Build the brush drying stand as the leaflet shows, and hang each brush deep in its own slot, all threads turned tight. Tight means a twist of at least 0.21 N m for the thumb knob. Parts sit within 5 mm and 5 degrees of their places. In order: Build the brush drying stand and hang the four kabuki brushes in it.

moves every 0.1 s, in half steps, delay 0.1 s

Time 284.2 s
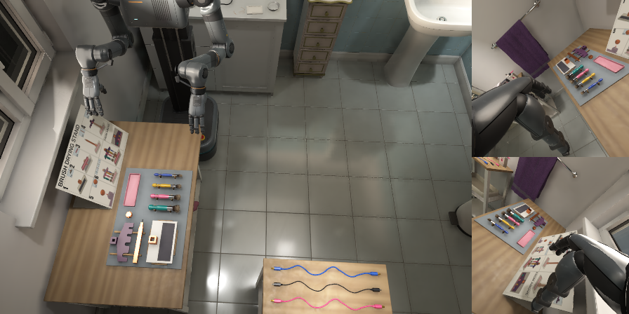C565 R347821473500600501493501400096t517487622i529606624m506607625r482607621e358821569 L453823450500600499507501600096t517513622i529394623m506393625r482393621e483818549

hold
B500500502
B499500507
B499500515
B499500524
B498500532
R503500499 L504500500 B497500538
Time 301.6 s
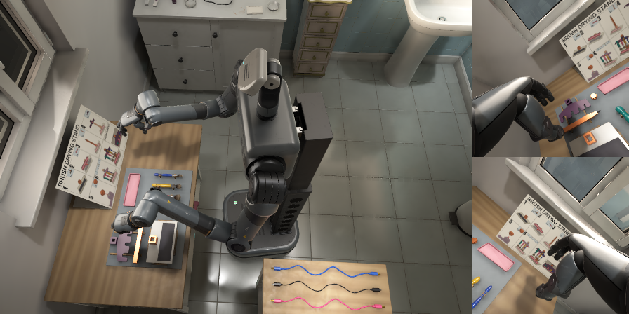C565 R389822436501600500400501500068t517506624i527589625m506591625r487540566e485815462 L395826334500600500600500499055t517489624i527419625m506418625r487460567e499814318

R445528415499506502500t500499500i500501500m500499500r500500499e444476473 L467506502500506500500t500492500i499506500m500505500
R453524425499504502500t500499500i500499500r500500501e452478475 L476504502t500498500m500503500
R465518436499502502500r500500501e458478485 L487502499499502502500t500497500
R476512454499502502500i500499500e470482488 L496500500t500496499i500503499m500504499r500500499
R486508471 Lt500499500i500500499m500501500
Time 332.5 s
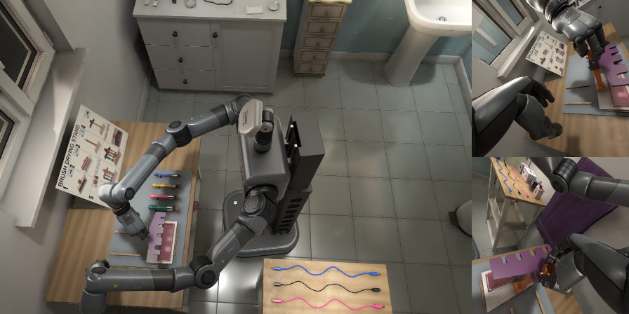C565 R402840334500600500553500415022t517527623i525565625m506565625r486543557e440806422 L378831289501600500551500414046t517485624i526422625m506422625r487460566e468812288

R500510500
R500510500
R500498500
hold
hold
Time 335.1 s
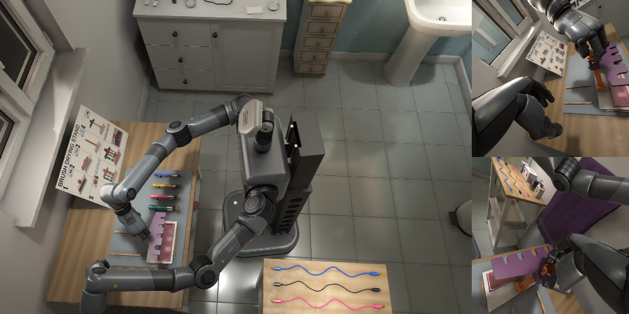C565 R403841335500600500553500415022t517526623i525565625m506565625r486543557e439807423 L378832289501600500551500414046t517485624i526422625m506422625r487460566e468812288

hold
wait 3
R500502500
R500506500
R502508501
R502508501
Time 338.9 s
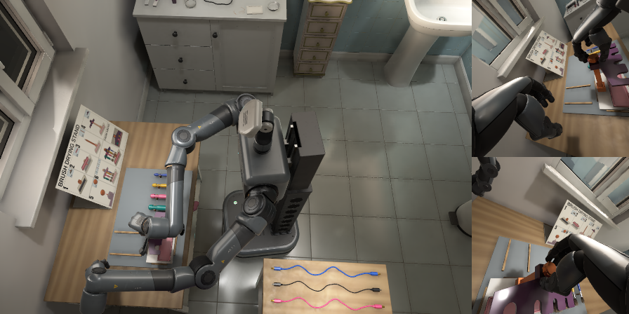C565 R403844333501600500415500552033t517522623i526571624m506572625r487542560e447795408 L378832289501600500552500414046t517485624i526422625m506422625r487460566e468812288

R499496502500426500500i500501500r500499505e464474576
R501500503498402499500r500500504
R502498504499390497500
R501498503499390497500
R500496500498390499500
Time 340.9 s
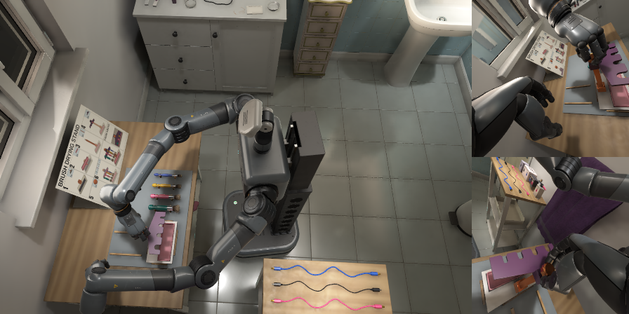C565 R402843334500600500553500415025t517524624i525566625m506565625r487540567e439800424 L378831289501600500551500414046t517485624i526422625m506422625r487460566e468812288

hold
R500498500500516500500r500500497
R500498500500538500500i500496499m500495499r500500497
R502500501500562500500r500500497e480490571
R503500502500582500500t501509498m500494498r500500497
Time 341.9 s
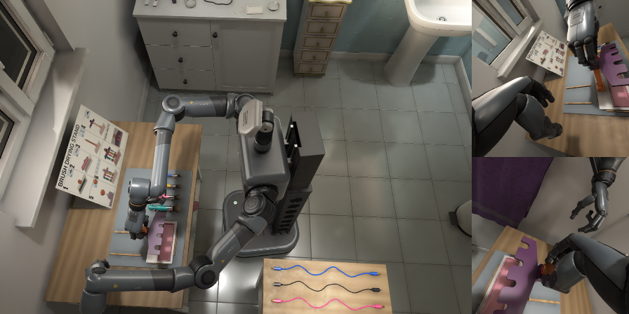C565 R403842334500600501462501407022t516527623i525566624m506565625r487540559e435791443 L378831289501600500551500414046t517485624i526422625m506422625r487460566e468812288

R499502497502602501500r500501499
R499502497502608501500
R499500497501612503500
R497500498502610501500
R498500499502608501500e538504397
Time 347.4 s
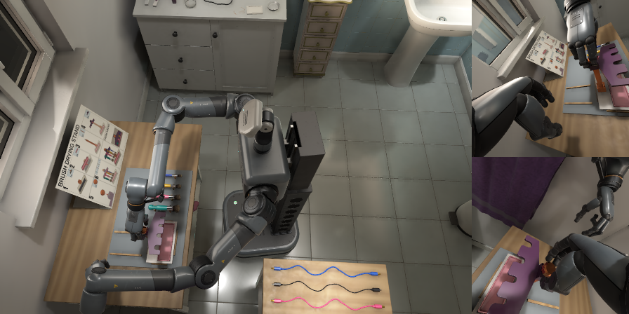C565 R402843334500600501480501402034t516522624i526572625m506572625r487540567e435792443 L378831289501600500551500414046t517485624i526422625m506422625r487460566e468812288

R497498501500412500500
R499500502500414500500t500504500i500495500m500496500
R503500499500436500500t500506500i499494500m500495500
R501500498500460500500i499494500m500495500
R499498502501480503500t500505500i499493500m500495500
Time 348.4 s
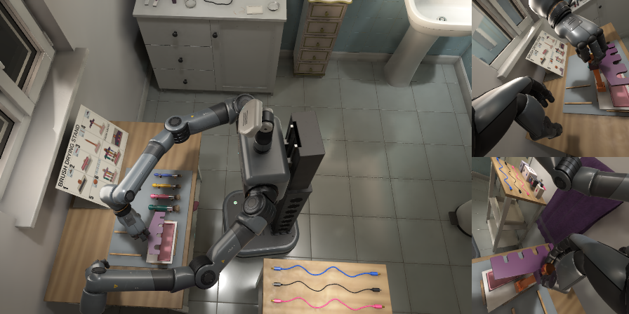C565 R402843334500600500553500415023t517526623i525566625m506566624r487540566e439800424 L378832289501600500552500414046t517485624i526422625m506422625r487460566e468812288

Ri499492498r500500497
R499498502500510500500t501513497r500500497
R500498500500528500500
R502498501502552501500r500500497
R501500503502576501500e483478582
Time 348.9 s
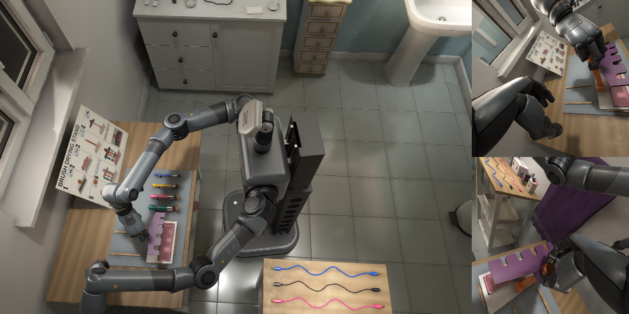C565 R402843334500600501539500408022t516527623i525565625m506566624r487540561e437800427 L378832289501600500551500414046t517485624i526422625m506422625r487460566e468812288

R503500502499588502500
R503500502497588501500m500494498r500501498
R503500499498588499500
R501500498500590500500e502474508
R501500498500594500500r500501498
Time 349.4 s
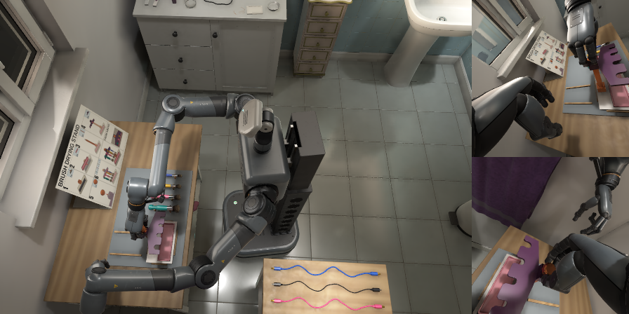C565 R402843334500600501460501408022t516527623i525565625m506566624r487541558e435791443 L378831289501600500551500414046t517485624i526422625m506422625r487460566e468812288

R501500498500600500500
R501500498500606500500e512480442
R499500497500610500500
R498500499502612501500
R498500499502610501500e534500400
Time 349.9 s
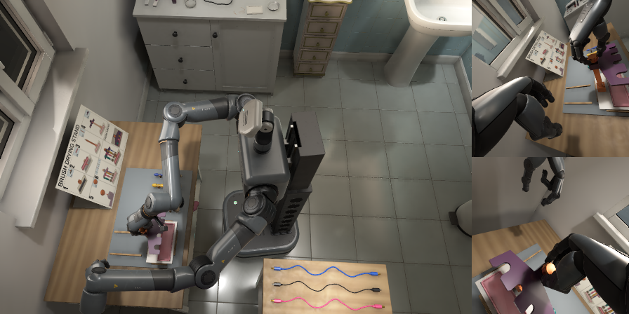C565 R402843334501600500402501481022t516527623i525565625m506566624r487542556e437787432 L378832289501600500551500414046t517485624i526422625m506422625r487460566e468812288

R498500499502608501500m500495498r500501500
R500500500502586501500t501506499i500497499m500497499
R503500502502556501500t500499500i500501500m500501500r500499500e535504439
R503500502500516500500r500499500e515482481
R502500501501478498500t500499500i500502500m500502500
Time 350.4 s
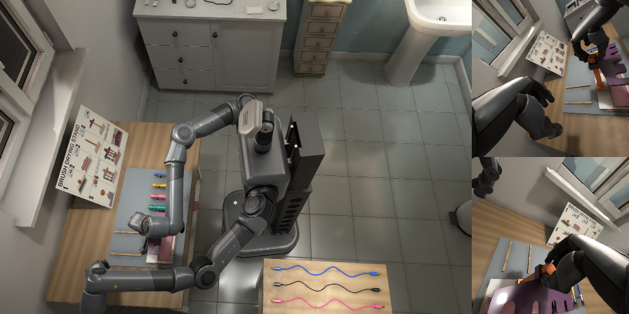C565 R402843334500600500415499553024t515526624i525566625m506567624r487542556e447789409 L378832289501600500552500414046t517485624i526422625m506422625r487460566e468812288

R501500503501442498500t500498500i500502500m500502500e473476556
R501502503501410498500t500497500i500503500m500504500
R501500503499394497500t501495500i500505500m500504500r500499504
R501500503498390499500t501497500r500498506
R502500501498390499500r500498506
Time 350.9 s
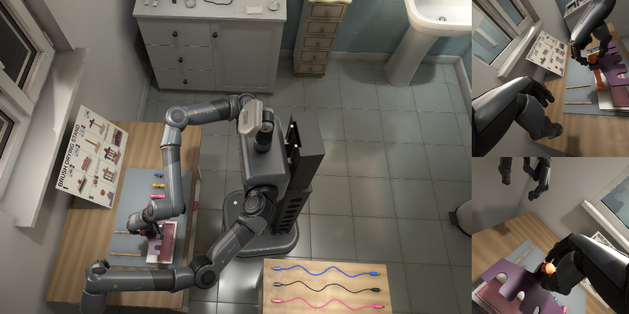C565 R402843334500600501401500484033t516522624i526571625m506571624r487541558e440784425 L378831289501600500551500414046t517485624i526422625m506422625r487460566e468812288

R503500499499390497500r500499506
R502498501499396497500r500500505
R499498502498406499500
R497498501497412498500
R498498499498416499500
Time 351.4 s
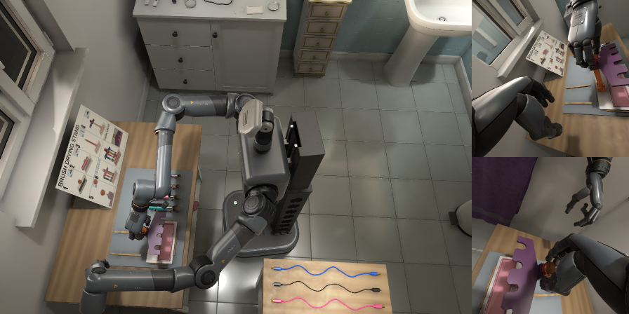C565 R403843334500600501457501410035t516521624i526572625m506572624r487540566e435789443 L378831289501600500551500414046t517485624i526422625m506422625r487460566e468812288

R498498499498416499500e500528472
R498498499500412500500
R498498499500410500500t500501500i500499500
R500500500500424500500t500505500i499494500m500495500
R502500501500448500500
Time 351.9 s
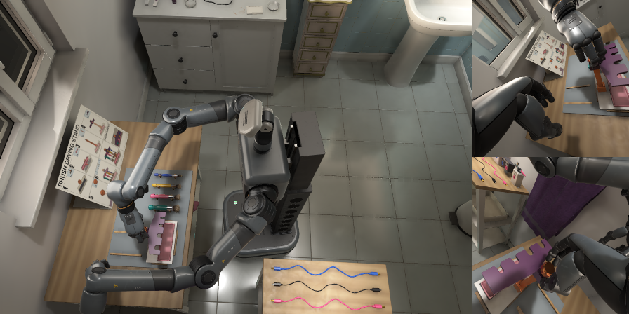C565 R402843334500600500535500406034t516521624i526572625m506572624r487540567e436798433 L378832289501600500552500414046t517485624i526422625m506422625r487460566e468812288

R502500501500482500500t500505500i499494500m500495500e508492477
R502500501500518500500t500504500i499494500m500495500
R498498503501552503500t500499500i500499500m500495500
R499500502501578503500t501499500m500495500
R502502501500588500500t501504499i500496499m500499499
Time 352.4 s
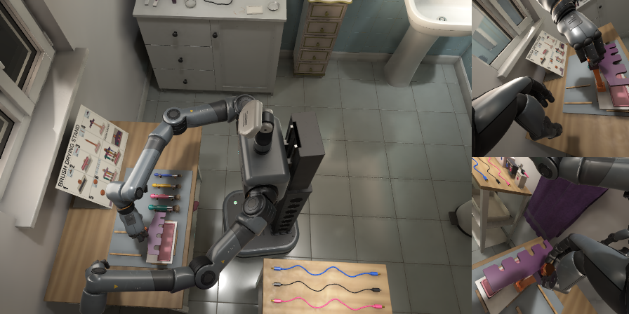C565 R402843334500600501532501405024t516525624i525566625m506565625r487540567e436797432 L378832289501600500552500414046t517485624i526422625m506422625r487460566e468812288

R503502502498588499500t502511498i499493499m500498499r500501498
R504500500497584501500t502516496i499491497m500497498r500500497
R503500499499584502500i499491498m500495498
R501500498500586500500r500500497e506472490
R501500498500590500500i499491498r500500497
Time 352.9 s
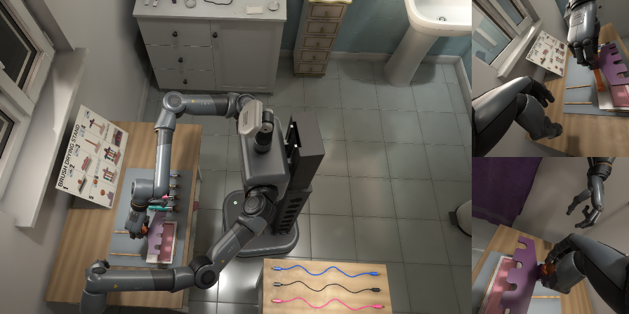C565 R402843334500600501453501412022t516526623i525565625m506564624r487540564e436785442 L378832289501600500551500414046t517485624i526422625m506422625r487460566e468812288

R501500498500598500500t502513497r500500497
R501500498500606500500r500500497e518484428
R499500497499610502500
R498500499501610503500r500501497e532502399
R498500499502608501500
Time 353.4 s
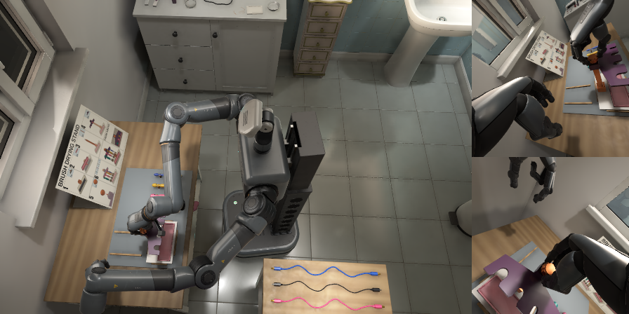C565 R402843334500600499400500496022t515526623i525565625m506564624r487540560e440781428 L378832289501600500551500414046t517485624i526422625m506422625r487460566e468812288

R500500500503596499500t502508499i500495499m500497499r500500499
R503500499501566498500t500501500i500499500m500499500r500499501e537516431
R503500502500530500500t500499500i500501500m500501500r500499502
R502500504500488500500t500499500i500502500m500502500
R502500501501452498500t501499500i500502500m500502500
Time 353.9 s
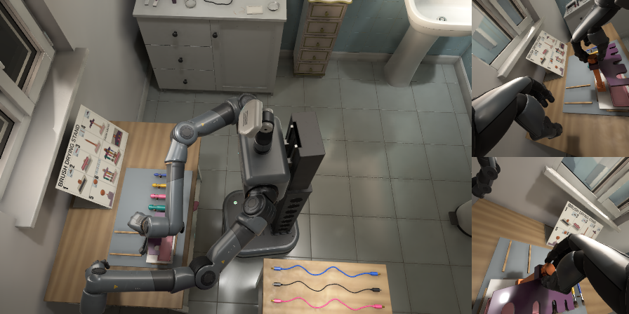C565 R402843334500600500415500553024t514525624i525566626m506565625r487540559e448785408 L378832289501600500552500414046t517485624i526422625m506422625r487460566e468812288

R499500502501420498500t500498500i500503500m500503500
R502502501500398500500t501495500i501507500m500506500r500500502e461480597
R503500502498390499500i501505499r500500504
R503500502499390497500t501498500r500500505
R501500503499390497500t501501500i500500499m500501500r500500504e479512582
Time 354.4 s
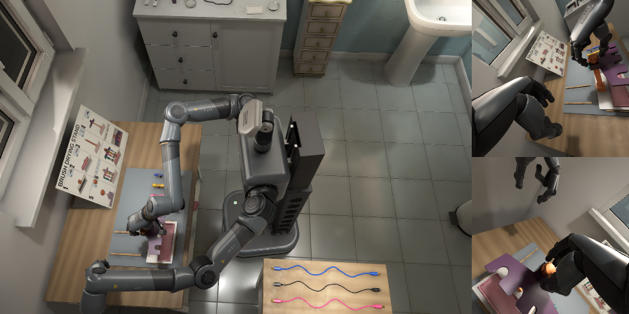C565 R402843334500600501404500470035t516520624i526572625m506572625r487540562e440781428 L378832289501600500551500414046t517485624i526422625m506422625r487460566e468812288

R501500503498392499500r500500503
R500498500498406499500e493508540
R500498500498416499500
R498496499498418499500
R498498499498418499500e490562485
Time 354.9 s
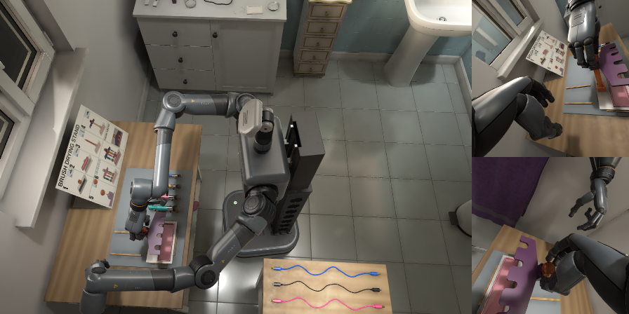C565 R403843334500600501465501406034t517522624i526572624m506572625r487540566e436784442 L378831289501600500551500414046t517485624i526422625m506422625r487460566e468812288

R497498501500416500500
R497500501500414500500
R498500499500416500500t500504500i500498500m500496500r500500501
R500500500500434500500t500505500i500496500m500495500
R502500501500458500500t500505500m500495500
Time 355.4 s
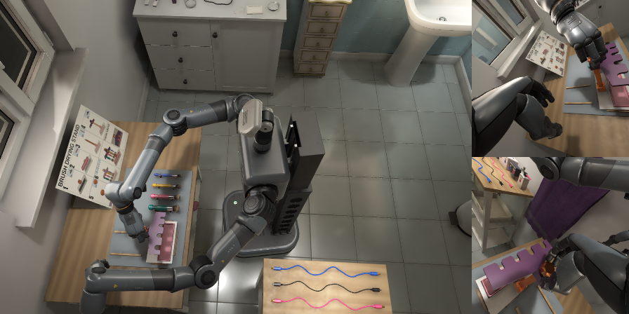C565 R402843334501600500541500409031t517523624i526571624m506570625r487540567e436798431 L378832289501600500551500414046t517485624i526422625m506422625r487460566e468812288

R501500503502480501500t500505500i500496500m500495500
R499500502t500504500i500496500m500495500
Rt500499500i500496500m500499500
R500500500499502502500t501504499i500499500m500498499r500500499
R500500500t501510497i500498499m500497498r500500497
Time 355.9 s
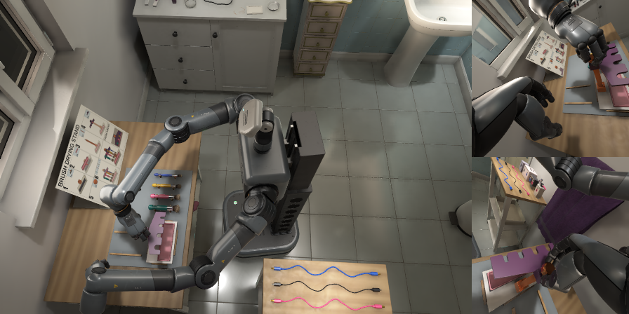C565 R402843334501600501553500415024t516526624i525567625m506566625r487540567e439799423 L378831289501600500552500414046t517485624i526422625m506422625r487460566e468812288

Rt501515496i500496499m500494498
R499500502500504500500m500494498r500500497
R500498500500520500500i500494499m500493498r500500497
R500498500500542500500r500500497
R502500501500566500500t502512497r500500497
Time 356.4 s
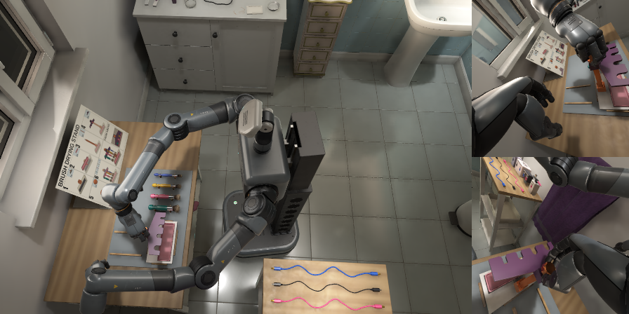C565 R402843334500600500543500410022t516528623i525567625m506566625r487540563e438799427 L378832289501600500551500414046t517485624i526422625m506422625r487460566e468812288

R502500501500584500500r500500497e487466575
R504500500500588500500
R504500500500586500500r500501497
R503500499500586500500
R501502498500588500500e505472496
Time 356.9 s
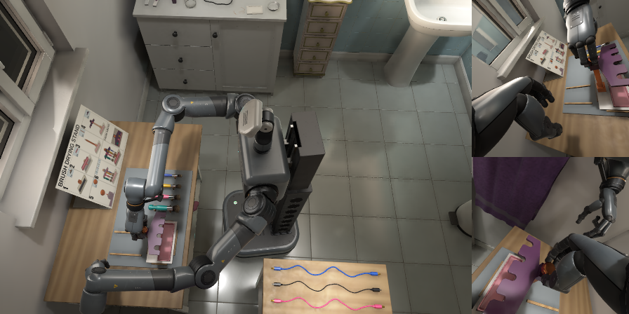C565 R402843334500600501467501405022t516528623i525567625m506565625r487541558e435790442 L378831289501600500551500414046t517485624i526422625m506422625r487460566e468812288

R501502498500592500500r500501499
R499502497499600502500
R499502497501608503500e516482431
R497500498502612501500
R497500498502610501500
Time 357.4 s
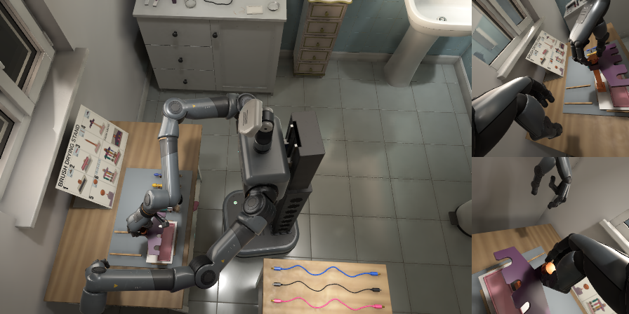C565 R402843334500600500408500460022t516528623i525567625m506565625r487542557e437784434 L378831289501600500551500414046t517485624i526422625m506422625r487460566e468812288

R498500499502610501500e539508396
R498500499502602501500t502509498i500496499m500495498r500501500
R500500500503574499500t500503499i500499499m500498499
R502500501503542499500t500499500i500501500m500501500r500499500e531502453
R501500503502502501500t500499500i500501500m500501500r500499500
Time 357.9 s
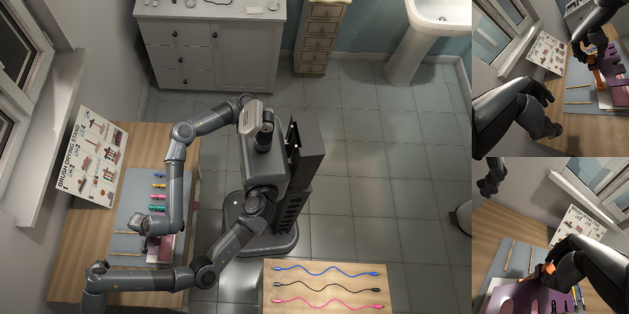C565 R402843333500600500414501551023t516527623i525567624m506566625r486543557e447787410 L379832289501600500552500414046t517485624i526422625m506422625r487460566e468812288

R502500501500464500500t500499500i500502500m500502500
R501500503501428498500t500498500i500503500m500503500
R501500503501402498500t500496500i500504500m500505500e460476595
R502500504499392497500t500496500
R503500502499390497500m500502500
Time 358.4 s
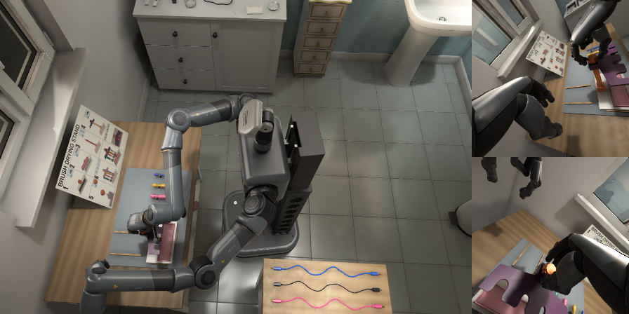C565 R402843333500600501400500497031t516523623i526571625m506570625r487541557e442782421 L378832289501600500551500414046t517485624i526422625m506422625r487460566e468812288

R503500502498388499500t500499500m500501500r500500502e476512587
R502498501498390499500r500499505
R499498502498400499500t501500500r500500506
R499498502498410499500r500499506
R497498501498416499500r500500505
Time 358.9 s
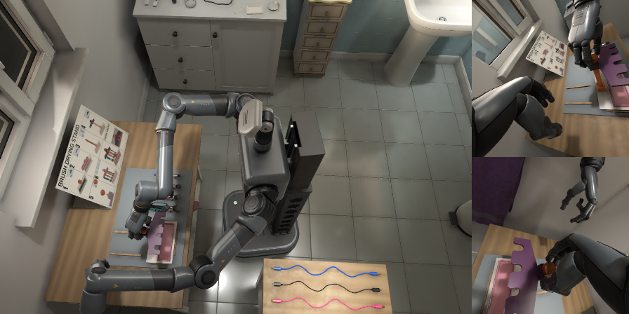C565 R403843334500600501441501419034t516522623i526572625m506572625r487541561e436785442 L378831289501600500551500414046t517485624i526422625m506422625r487460566e468812288

R498498499498418499500
R498498499498416499500r500500502e498556471
R497498501500414500500
R497500501502414501500t500502500i500498500m500497500
R500500500500430500500t500504500i500495500m500494500
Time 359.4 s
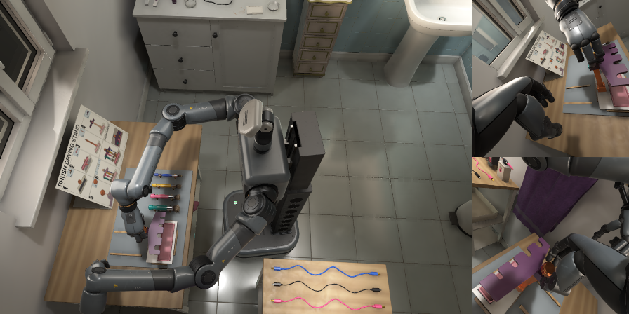C565 R402843334500600501524500403034t517522623i526572625m506572625r487540566e435797437 L378831289501600500552500414046t517485624i526422625m506422625r487460566e468812288

R503500499500456500500t500504500
R502500501499494502500t500504500i500495500m500494500
R501500503499528502500t500504500i500495500m500494500
R498500503502560501500t500499500i500495500m500497500
R499500502502584501500t501504499i500499499m500498498
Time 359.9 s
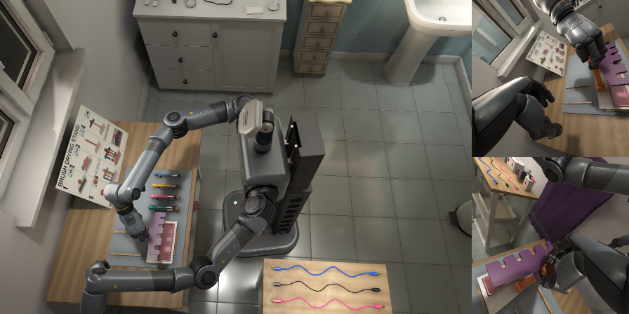C565 R402843334500600500540500409024t516525624i525567625m506565625r487540566e437800430 L378832289501600500552500414046t517485624i526422625m506422625r487460566e468812288

R502500501500590500500t501510498i500498499m500497498r500500498e492456567
R504500500498586499500t502515496i500496498m500495497r500500497
R503500499497584501500t502513497e502462522
R503500499499588502500t502512497i499494499m500493498r500500497
R501500498500592500500r500500497
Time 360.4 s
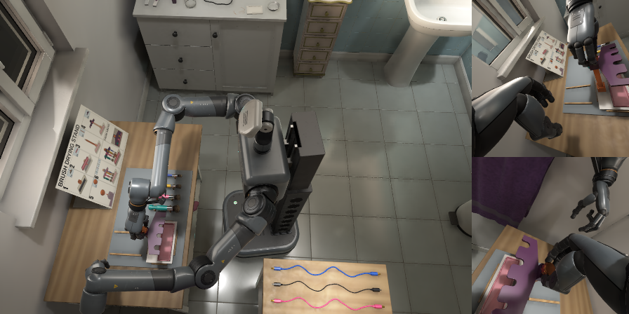C565 R402843334500600501455501411022t516527623i525566624m506565624r487540564e435790443 L378832289501600500551500414046t517485624i526422625m506422625r487460566e468812288

R501500498500598500500
R499500497500606500500r500500497
R499500497502610501500
R498500499502610501500e527496405
R498500499502610501500r500501498
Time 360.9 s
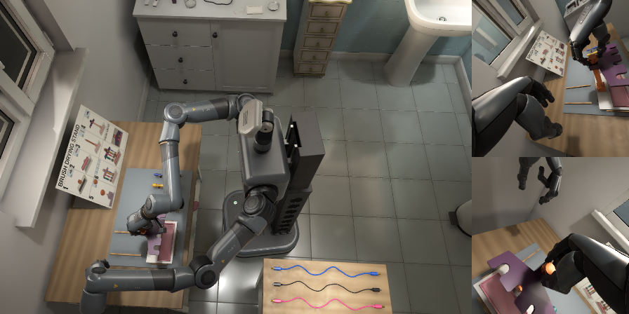C565 R402843334501600500401501486022t517527623i525566625m506565625r487540559e438786431 L378831289501600500551500414046t517485624i526422625m506422625r487460566e468812288

R498500499502606501500t501510498m500494498
R503500499502580501500t501504499i500498499m500498499r500500499
R502500501502548501500t500499500i500501500m500501500r500499501e532502447
R501500503500508500500
R501500503501470498500t500499500i500502500m500502500
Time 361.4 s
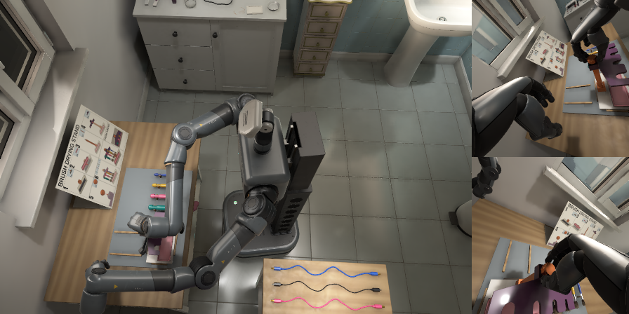C565 R402843333500600500416500554024t516525623i525567625m506566625r487541558e447789409 L378832289501600500551500414046t517485624i526422625m506422625r487460566e468812288

R501500503501434498500t500498500i500503500m500502500e468478565
R502500501500406500500t500496500i500505500m500505500
R503500502500394500500t500496500e461486600
R503502502499390497500i500502500
R503500502499390497500t501500500m500502500r500500504e476508590
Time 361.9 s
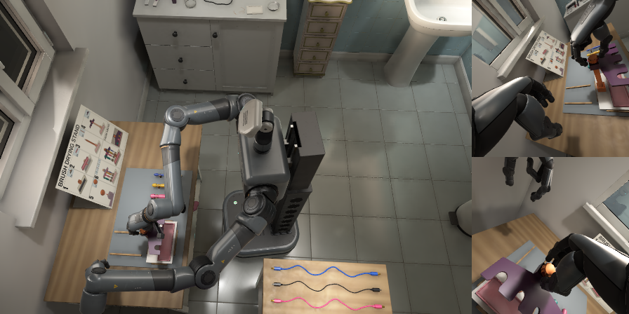C565 R402843334500600501400500491032t516522623i526571625m506570625r487540559e439784426 L378831289501600500552500414046t517485624i526422625m506422625r487460566e468812288

R501500503498390499500t500501500r500500505
R501498503498398499500r500500506
R500498500498408499500r500500504
R498498499498414499500
R497498501498416499500
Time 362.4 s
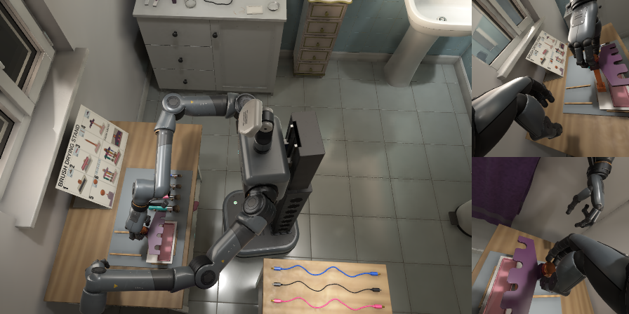C565 R402843334500600501459501409034t517522623i526572625m506572625r487540566e435789443 L378831289501600500551500414046t517485624i526422625m506422625r487460566e468812288

R500498500500416500500r500500501
R498500499500414500500
R497500501500412500500i500499500m500498499
R500500500500426500500t500504500i500495500m500494499
R502500501500450500500
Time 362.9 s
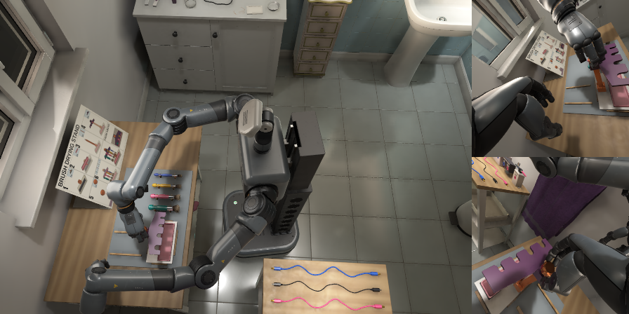C565 R402843334500600500536500407033t517522623i526571625m506571625r487540567e436799433 L378832289501600500552500414046t517485624i526422625m506422625r487460566e468812288

R502500501502474501500t500504500i500495500
R499498502502490501500t500503500i500495500m500496500
Rt500499501i500499500m500496501
Rt500499500
Rt501504499i500497499m500500499
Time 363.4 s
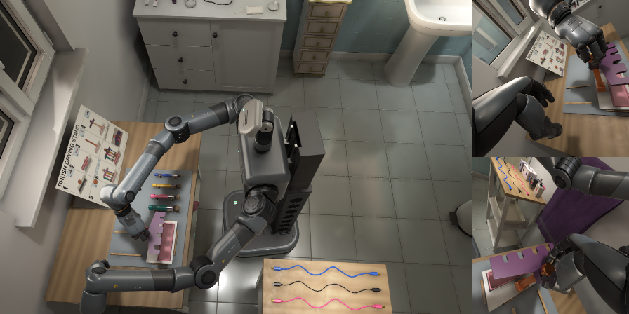C565 R402843334500600500552500415025t516524624i525566625m506565625r487540567e439799424 L378831289501600500552500414046t517485624i526422625m506422625r487460566e468812288

Rt501510498i500495499m500499499r500500497
R500500500500514500500t501508499i500496499m500500499
R502500501500532500500t500507499m500498499r500500497
R501500503499556502500t501507499i500495499m500497499r500500497
R501500503499580502500t501509498i500494499r500500497e481478581
R502500501500588500500t502510497m500495498r500500497
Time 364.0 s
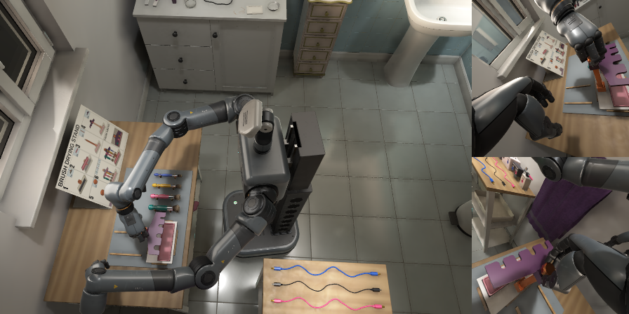C565 R402843334500600501537501407023t516526624i525566625m506565624r487540564e436800433 L378832289501600500551500414046t517485624i526422625m506422625r487460566e468812288

R504502500498586499500t502511497i499493498r500500497
R503502499498584499500t502512497i499492498m500494498
R501502498500588500500r500501497
R501500498500590500500m500495498
R501502498500596500500
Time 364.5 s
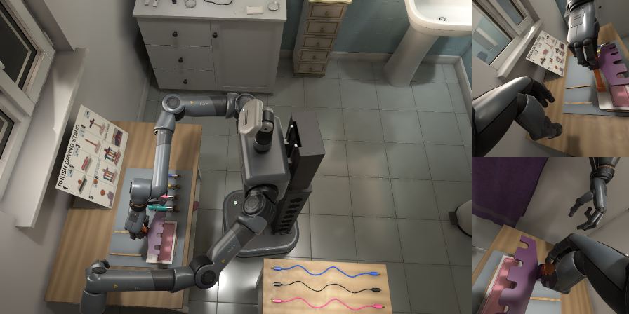C565 R402843334500600501450501413022t516527623i525566625m506565624r487540559e435789443 L378831289501600500551500414046t517485624i526422625m506422625r487460566e468812288

R499502497502604501500r500501499
R499502497502610501500
R499500497502612501500e527494407
R498500499502610501500
R498500499502606501500t503511497i499493498r500501500
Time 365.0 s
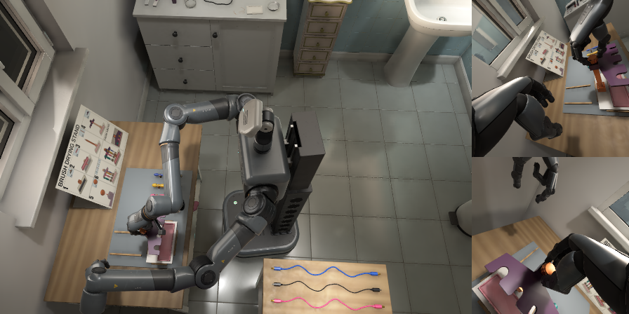C565 R402843334501600500400501493022t516527623i525565625m506564624r487542557e439786427 L378832289501600500551500414046t517485624i526422625m506422625r487460566e468812288

R500500500502588501500t501505499i500497499m500498499
R502500501502556501500t500501500i500501500m500501500r500499500e536504437
R502500501502516501500t500499500r500499500
R503500502501478498500t500499500i500502500m500502500
R501502503501442498500t500498500i500502500m500502500e471478559
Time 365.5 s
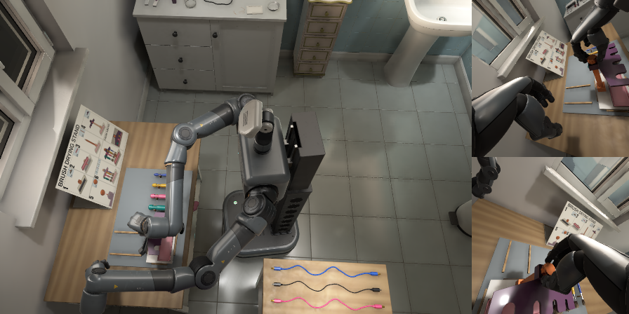C565 R402843333500600500416500554024t516525623i525567625m506566624r487542557e447788409 L378832289501600500552500414046t517485624i526422625m506422625r487460566e468812288

R501502503500410500500t500497500i500503500m500503500
R503500502499394497500t500496500i500504500m500504500
R503500502499390497500e467496603
R503498502498390499500t501499500i500503500r500499504
R503500502498390499500i500501500m500502500r500499505
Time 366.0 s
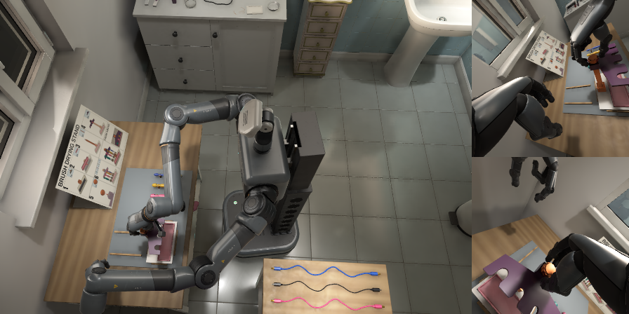C565 R402843334500600501401501485032t516522623i526571625m506570624r487542557e438784430 L378832289501600500551500414046t517485624i526422625m506422625r487460566e468812288

R502498501498396499500r500499507e488518558
R500498500498406499500r500500506
R498498499498412499500
R497498501498416499500r500500503
R498498499498418499500
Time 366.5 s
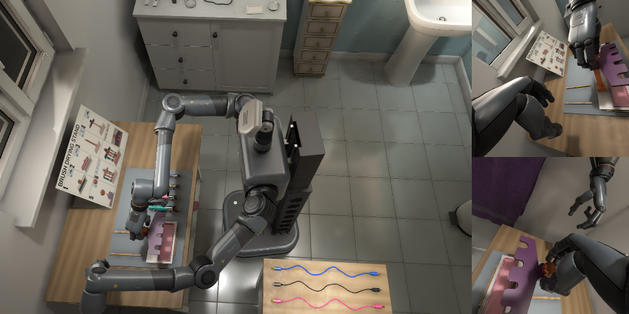C565 R403844334500600501463501407034t517521623i526572625m506572624r487541565e435789443 L378831289501600500551500414046t517485624i526422625m506422625r487460566e468812288

R498498499500416500500
R497500501502412501500
R500500500500422500500t500504500i499494499m500496500
R503500499500444500500i499494499
R500500500500478500500t500504500i500495500m500496500
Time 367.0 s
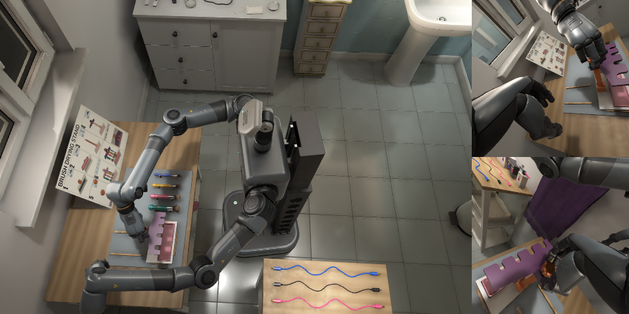C565 R402843334500600500539500408033t517522623i526571625m506571624r487540567e437799430 L378832289501600500552500414046t517485624i526422625m506422625r487460566e468812288

R499498502500516500500t500504500i500497500m500496500
R500498504502550501500t500499500i500499500m500496500
R501500503502576501500i500501500m500496500
R502502501499586502500t501502500i500499500m500499500e489464572
R503502499497586501500t501508499i500497500m500498499r500500499
